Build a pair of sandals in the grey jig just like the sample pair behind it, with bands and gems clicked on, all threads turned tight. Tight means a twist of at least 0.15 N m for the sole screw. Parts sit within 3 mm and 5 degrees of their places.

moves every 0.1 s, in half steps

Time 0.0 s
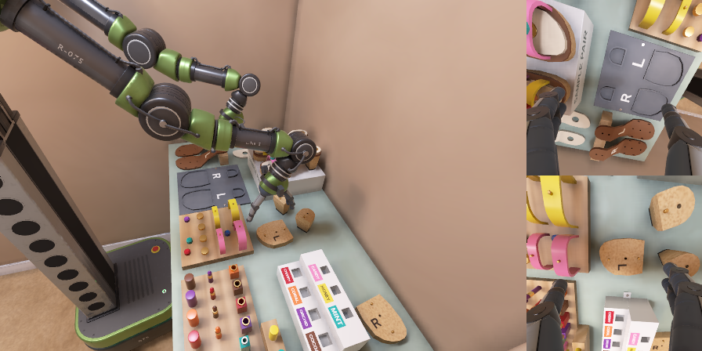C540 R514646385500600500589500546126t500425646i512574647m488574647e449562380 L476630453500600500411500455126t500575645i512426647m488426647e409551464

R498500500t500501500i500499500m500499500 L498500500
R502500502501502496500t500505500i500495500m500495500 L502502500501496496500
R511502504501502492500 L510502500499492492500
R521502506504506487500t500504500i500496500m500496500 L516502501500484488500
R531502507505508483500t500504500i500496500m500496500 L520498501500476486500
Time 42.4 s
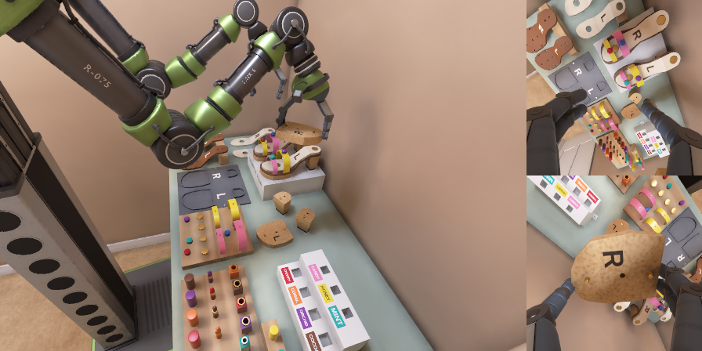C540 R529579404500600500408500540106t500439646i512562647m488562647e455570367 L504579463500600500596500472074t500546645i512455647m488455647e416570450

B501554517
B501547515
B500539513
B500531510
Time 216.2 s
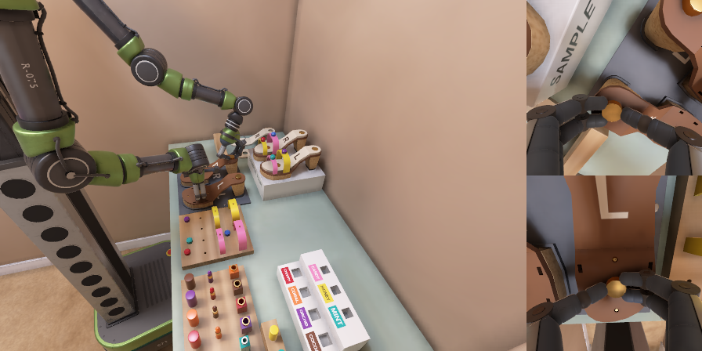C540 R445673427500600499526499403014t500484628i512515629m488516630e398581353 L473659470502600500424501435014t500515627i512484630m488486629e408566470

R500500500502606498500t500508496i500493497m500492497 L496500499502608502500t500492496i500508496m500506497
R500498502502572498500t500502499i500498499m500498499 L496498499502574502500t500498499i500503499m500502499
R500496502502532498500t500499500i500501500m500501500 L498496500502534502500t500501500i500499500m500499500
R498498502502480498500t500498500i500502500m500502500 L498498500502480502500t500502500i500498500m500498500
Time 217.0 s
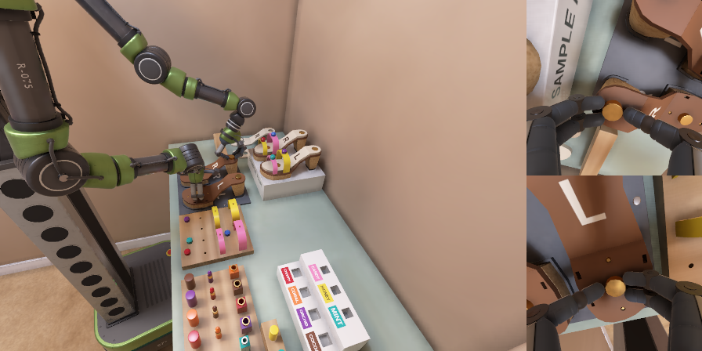C540 R445672427500600499521499402023t500479628i512519629m488520630e397580352 L473658470500600501421501438022t500520628i512480630m488481630e410565470

R498500502502360500500t500498501m500502501 L498502498498360500500t500502501i500499500m500498500
R496500499502356502500i500502501 L498502500498358500500t500502501i500499500m500498501
R496502497500356502500t500499501 L498500498498356500500t500502501m500498501
R496500497500356502500t500499501 L498500498498356498500
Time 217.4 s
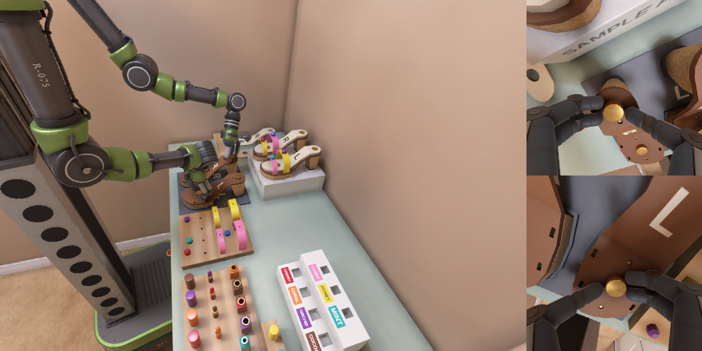C540 R445672427501600501584499446027t500478629i512521630m488521630e404582361 L473659469500600501487501401026t500522629i512479630m488479630e396573470

R498500498498356502500 L498500498498356498500t500501501
R498500498498356500500 L498502500498356498500
R500502498498356500500 L500502500498356498500t500501501
R498504498498360500500t500505500i500495500m500495500 L500504500498360498500t500496500i500505500m500505500
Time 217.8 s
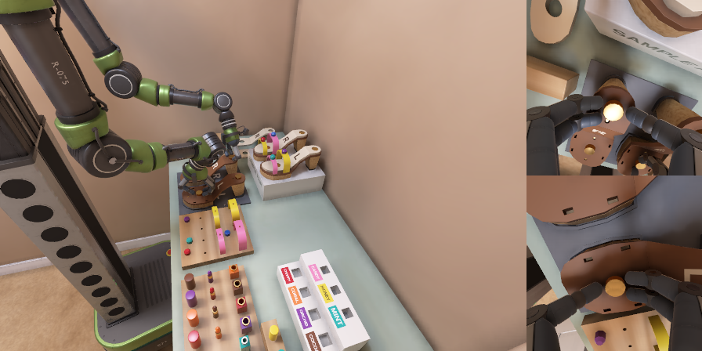C540 R445672427501600501597499523027t500477629i512521630m488521630e412582369 L473658470499600501562501422027t500522629i512479630m488478630e382579467

R500504498498370502500 L500506500500370498500
R498504498498382502500t500505500m500495500 L500506500500382498500t500496500i500505500m500505500
R500504498498414502500t500504500i500495500m500495500 L500506500500416498500t500501501i500505500m500505500
R498504500498450500500t500504498i500497499m500497499 L500504500500452498500t500498499i500502499m500502499
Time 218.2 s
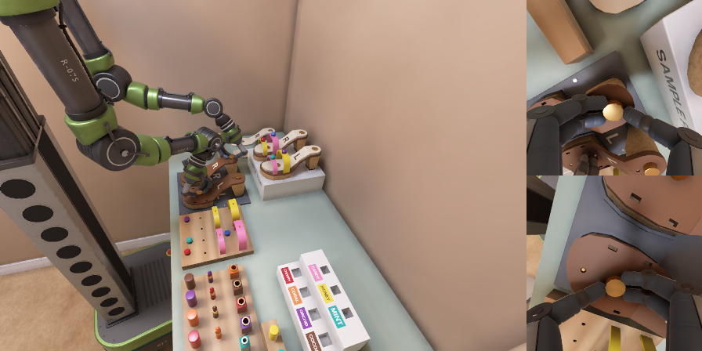C540 R445672427500600501562500578017t500482629i512517630m488517631e414581374 L474659470499600500597500477018t500519629i512484631m488484631e374580465

R500504500t500509494i500494496m500494496 L500504500500480498500t500492496i500505497m500505497
Rt500513491i500490494m500490494 Lt500487492i500509495m500508495
Ri500491495m500491495 Lt500487492i500509495m500508495
Rt500513493i500490496m500490496 Lt500487493i500511495m500510496
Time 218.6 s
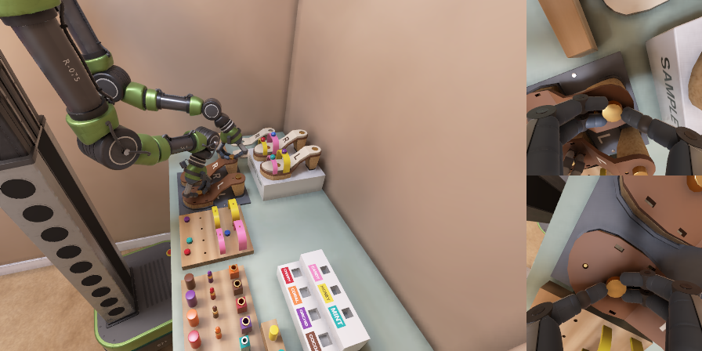C540 R445673426500600500555500584014t500484627i512515629m488515629e414581374 L474659470500600500599500486014t500516627i512484629m488485629e373581464

hold
R498502500500516500500 L498502498502516500500t500488494
R498502502500550500500 L498502498502550500500
R498502502500584500500 L496502497502584500500
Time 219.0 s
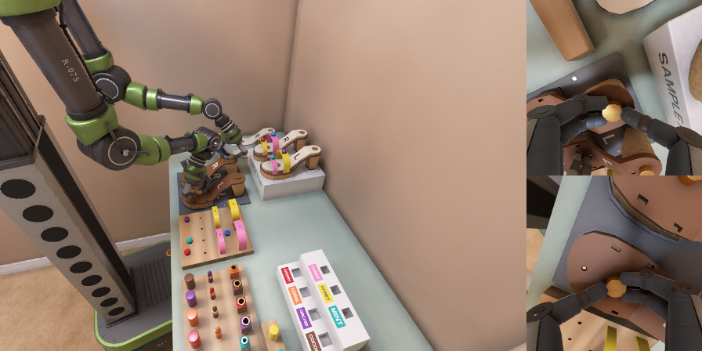C540 R445673427500600500566499575014t500484628i512515629m488515630e414581374 L474659470500600501596501472014t500516627i512484630m488485630e374580464

R500502502500612500500 L496502499500612500500
R500502502500628500500 L498504498498628500500
R500502502502638500500 L498504498498638500500
R500502502502642502500 L498504498498644500500
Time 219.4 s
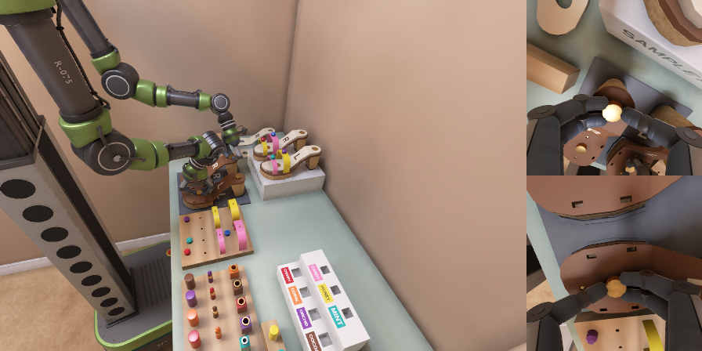C540 R445673427501600500599499516014t500484628i512515629m488515630e412582370 L473659469500600501557501418014t500516627i512484630m488485630e381579467

R500502502502644502500 L496502497498646500500
R500502502502644502500 L496502499498646502500
R502502502502646500500 L496502499500644502500
R502502502502644500500 L496502499500644502500
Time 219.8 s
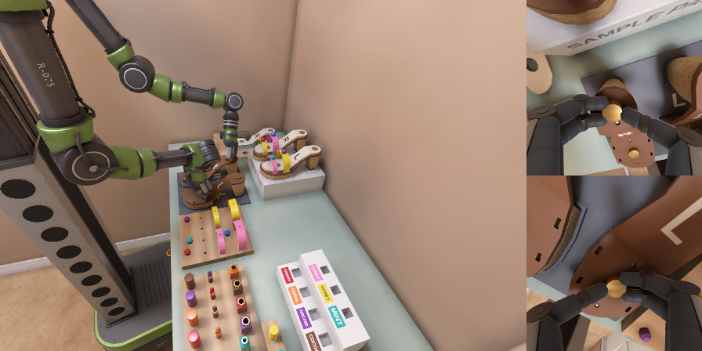C540 R445673427500600500580499440014t500484628i512515629m488515630e405582362 L473659469501600501480501402014t500516627i512484630m488485630e395573470

R502502500502644500500 L496502499500644502500
R502502500502642500500 L496502499500642502500
R502502500502634500500 L496502499500634502500
R502502498502622498500 L498502500500622502500
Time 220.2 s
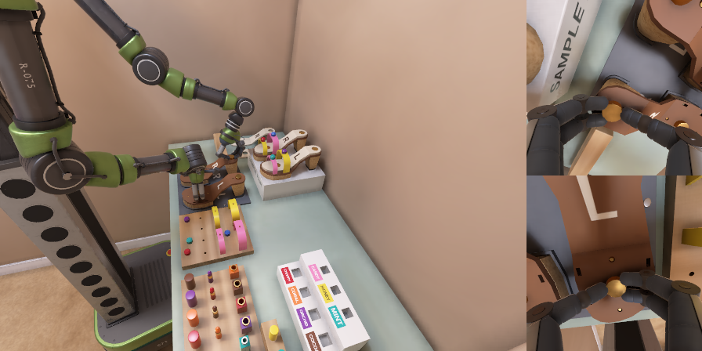C540 R445673427500600499516499401014t500484628i512515630m488515630e397581353 L473659470501600500417501444014t500516627i512484630m488485630e409566470

R502500500502604498500t500508496i500494497m500493497 L498500500502604502500t500493496i500507497m500507497
R500498502502570498500t500502499i500498499m500498499 L498498500502570502500t500498499i500502499m500502499
R500496502502526498500t500499500i500501500m500501500 L498498500502528502500t500501500i500499500m500499500
R498498502502474500500t500498500i500502500m500502500 L498498498500474500500t500502500i500498500m500498500
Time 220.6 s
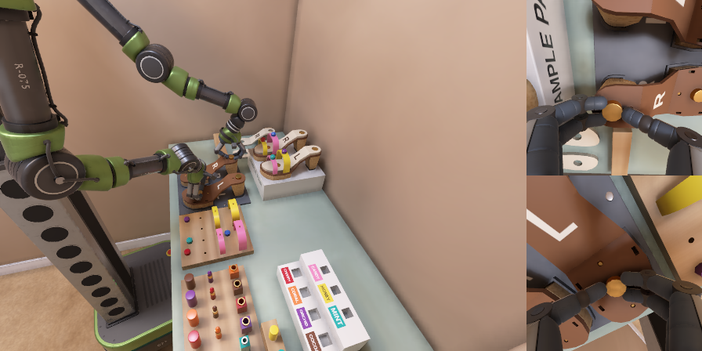C540 R446672427500600500480500402017t500482628i512516630m488517630e396580348 L473659470500600501403500476017t500518628i512483630m488484630e414563467

R498498500500434500500t500497500i500503500m500503500 L500498498500432500500t500503500i500497500m500497500
R498500502500402500500t500497500i500503500m500503500 L500500500500400498500t500503500i500497500m500497500
R496500501500380500500 L500500500500380498500
R496502501502366500500i500503500m500502500 L498502500498366500500t500501500
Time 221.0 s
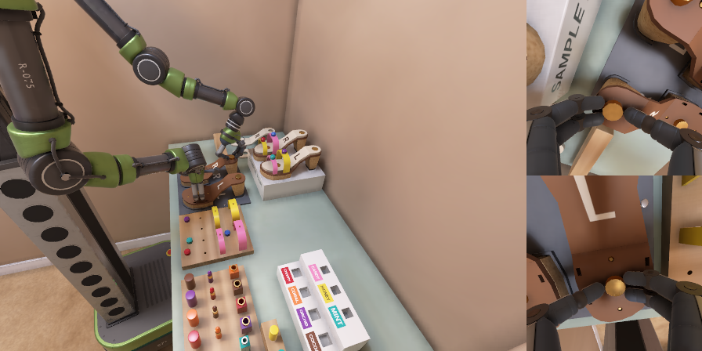C540 R445672427500600499532499405023t500479628i512519630m488520630e397580352 L473658470500600501428501430024t500521628i512480630m488481630e409566470

R498500502502358500500t500499500m500502500 L498502498498360500500t500501500i500499500m500498500
R498500500502356500500t500498501 L498502498498358500500t500501501i500499500m500498500
R498500500500356502500 L498500498498356498500t500502501i500499500m500498500
R496500497500356502500 L500500498498356498500i500499500
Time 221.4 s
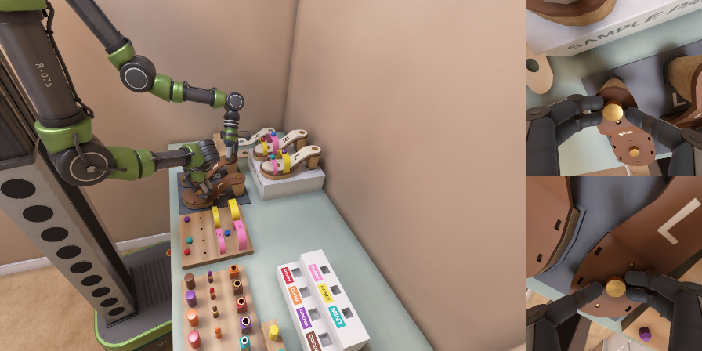C540 R445672427501600501590499456027t500477629i512521630m488521631e405582361 L473658469500600501499501400026t500522629i512479631m488479631e396573470

R496500497498356502500 L498500498498356498500
R499502496498356500500t500505500i500496500m500495500 L500502500498356498500t500496501i500505500m500505500
R498502498498356500500 L498502500498356498500
R498504498498360500500t500505500i500496500m500495500 L500504500498362498500t500496501i500505500m500505500
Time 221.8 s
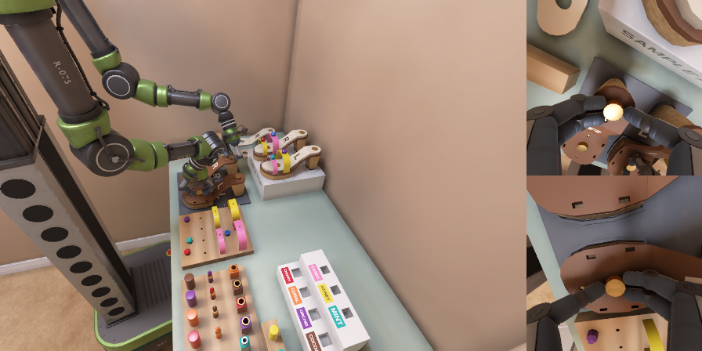C540 R445672427501600501594499534020t500481629i512518630m488518631e412582369 L473658470499600501571501430020t500519629i512482631m488482631e381579467

R498504498498370502500i500496500m500495500 L498506500500370498500i500505500m500505500
R500504498498390502500t500501500i500500501m500499500 L500506500500390498500t500497498i500502499m500502499
R500504500498454502500t500505497i500497498m500496497 L498506500500454498500t500491495i500506497m500505497
R500504500498524500500t500511493i500493496m500492495 L500506498500524498500t500486491i500509494m500509495
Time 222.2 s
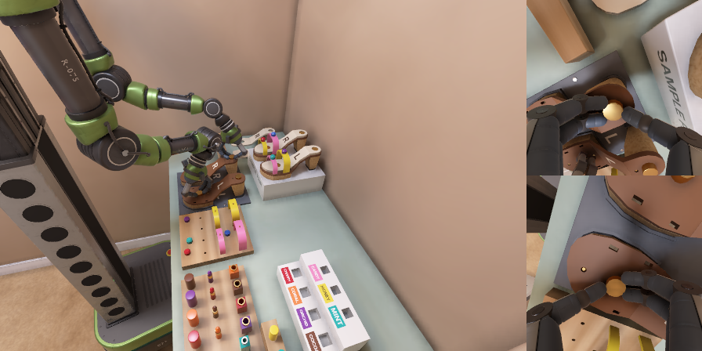C540 R445673427500600500566500575017t500483629i512517630m488516630e414581374 L473659470500600500596500473015t500517628i512484630m488485630e374580465

R498504502500584500500t500514491i500490494m500489494 L498504498502584498500
R498502502500618500500t500512493i500491496m500491496 L498504498502618500500t500487493i500511495m500509496
R500502502500634500500m500491496 L498502498500634500500
R500502502500642500500t500512493 L498502498498642500500
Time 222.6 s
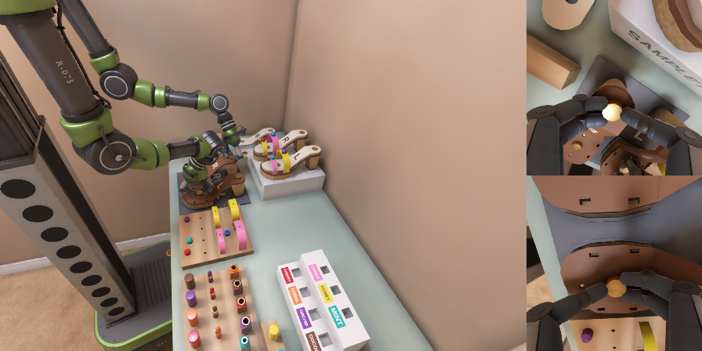C540 R445673427501600500597499523014t500484627i512515629m488515629e413582371 L473659469500600502563502422014t500516627i512484630m488486629e380579467

R500502502502644500500t500510494 L498502500498644500500t500488494
R499502504502646500500t500512494i500492496 L498502500498646502500
R500500502502646500500 L496502499498646502500
R502500502502644502500m500490496 L496502499498646502500
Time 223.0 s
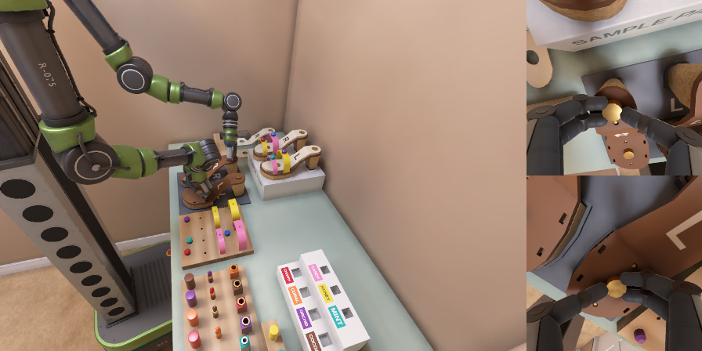C540 R445673427501600499585499447014t500484627i512515629m488516630e406582362 L473659469501600501488501401014t500516627i512484630m488485629e393574470

R502502502502644500500 L496502499499644504500
R502502500502644500500t500508496i500494497m500493497 L496502501499644504500
R502502500502638498500 L496502499501638504500
R502502500502626498500 L498502502501628504500
